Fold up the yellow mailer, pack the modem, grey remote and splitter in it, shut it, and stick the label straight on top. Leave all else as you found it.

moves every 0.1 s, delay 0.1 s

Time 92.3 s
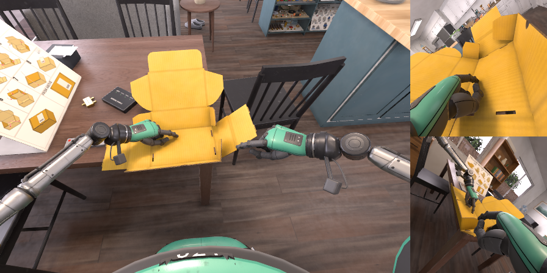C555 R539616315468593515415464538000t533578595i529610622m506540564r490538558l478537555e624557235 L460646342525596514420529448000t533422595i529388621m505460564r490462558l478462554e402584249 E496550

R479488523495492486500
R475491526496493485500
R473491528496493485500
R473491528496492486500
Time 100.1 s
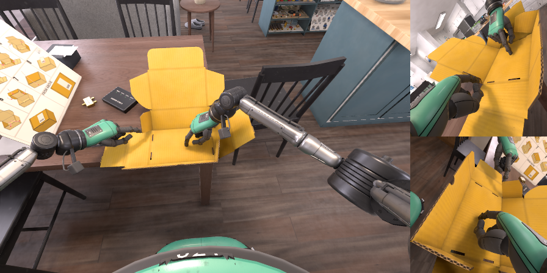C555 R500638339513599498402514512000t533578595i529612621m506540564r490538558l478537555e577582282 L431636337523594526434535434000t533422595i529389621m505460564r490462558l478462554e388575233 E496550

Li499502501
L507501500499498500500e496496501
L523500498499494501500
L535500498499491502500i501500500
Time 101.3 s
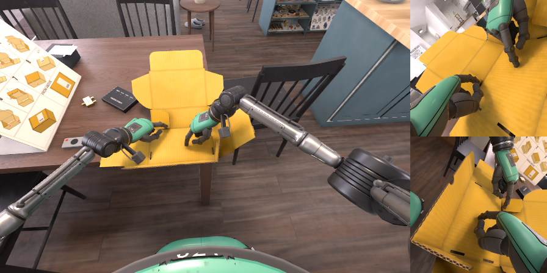C555 R500637339513599498402514512000t533578595i529611621m506540564r490538558l478537555e577582281 L454641343511597524452526416000t533422595i529389621m505460564r490462558l478462554e400586239 E496550

L475476503503510497500
L472472511501507498500
Ri498479504 L474475518500509499500i499500501
L477480524499513499500i499501501
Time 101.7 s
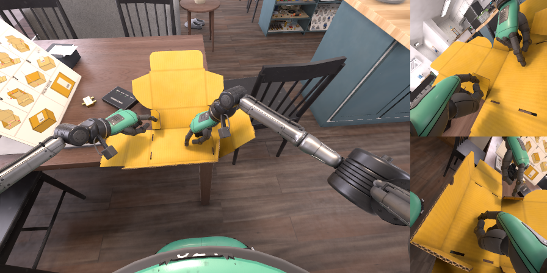C555 R500637339513599498402514512000t533578595i529611621m506540564r490538558l478537555e577582282 L446632344517595526443531424000t533422595i529389620m505460564r490462558l478462554e389573241 E496550

Ri497478505 L481484526499515499500
L485486522499515499500
Ri497477505 L491491497501509498500
L496496469503501497500
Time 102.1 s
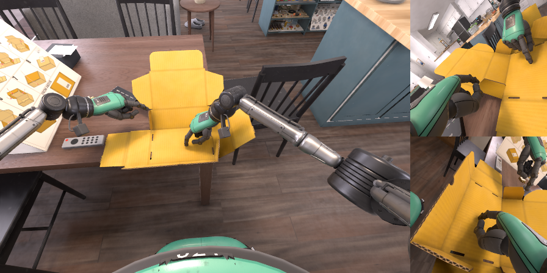C555 R500637339513599498402514512000t533578595i529611621m506540564r490538558l478537555e577582281 L436623353524595521428532438000t533422595i528390621m505460564r490462558l478462554e391572250 E496550

L497499454503496497500
L497499452503495497500
Ri498476506 L498500453503495497500
L499500454503496497500
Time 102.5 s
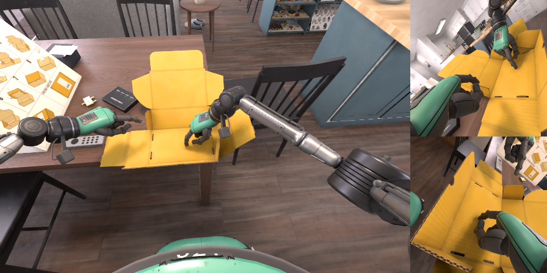C555 R500637339514599498402514512000t533578595i528611621m506540564r490538558l478537555e577582282 L435622337527593526432537437000t533422595i528390621m505460564r490462558l478462554e383566234 E496550

L500499459503496497500e488472466
L500500465502497497500e493478471
L500501468502497497500e500490468
L499503465503497497500e509504456
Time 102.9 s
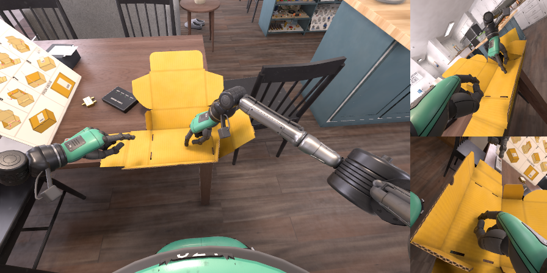C555 R500638339513599498402514512000t533578595i529611621m506540564r490538558l478537555e577582282 L435621317529590532438544435000t533422595i528390621m505460564r490462558l478462554e377555219 E496550

L498506460503496497500e520514444
Ri497476505 L496513458504496497500e532523439
L495520459505497496500e544529441
L496527460506497495500e551529449
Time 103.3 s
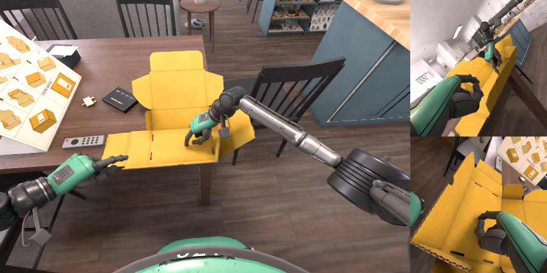C555 R500638339513599498402513512000t533578595i529610621m506540564r490538558l478537555e577582282 L434625300531586540444551435000t533422595i528390621m505460564r490462558l478462554e385560196 E496550

L497529462506497494500e551524459
Ri497475505 L499521474504498496500
L500509491
hold
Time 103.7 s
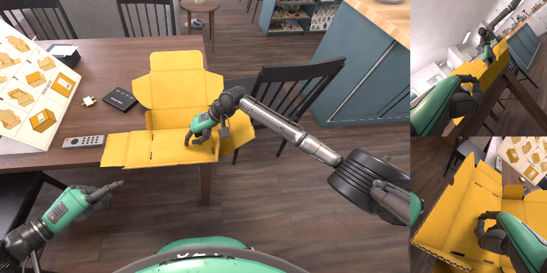C555 R500637339513599498402514512000t533578595i528610621m506540564r490538558l478537555e577582282 L432634287535580548450559437000t533422595i528390621m505460564r490462558l478462554e405570179 E496550

Ri498475505
L501500501
hold
hold
Le513509497
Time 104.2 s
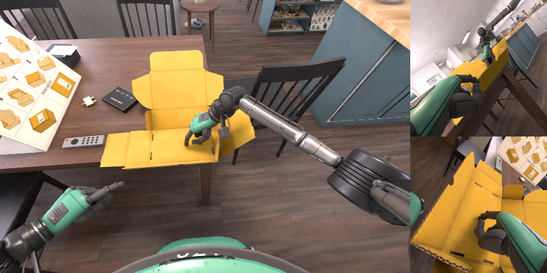C555 R500637339513599498402514512000t533578595i529610621m506540564r490538558l478537555e577582282 L432634287535581548450559437000t533422595i528390621m505460564r490462558l478462554e406570178 E496550

Le524516495
Le528518496
Le528518499
L500502502e528518501
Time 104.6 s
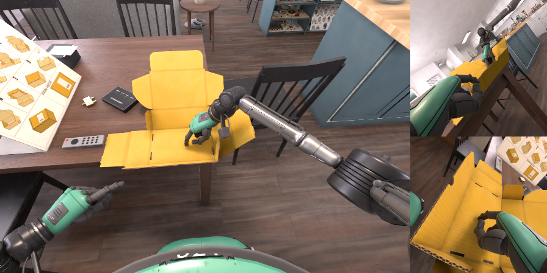C555 R500638339513599498402514512000t533578595i529610621m506540564r490538558l478537555e577582282 L432634287535581548450559437000t533422595i528390621m505460564r490462558l478462554e414575177 E496550

L501513511501501498500e519523513
L502525523502502495500
L500524532501503495500
L498515537500503498500
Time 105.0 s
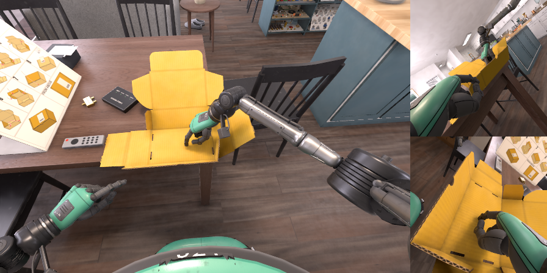C555 R499637339513599498402513512000t533578595i528610621m506540564r490538558l478537555e576582282 L432639291538578549451562439000t533422595i528390621m505460564r490462558l478462554e422585183 E496550

L496500539496503503500
L494487540493505506500
L498483539491507509500
L505486537489508511500
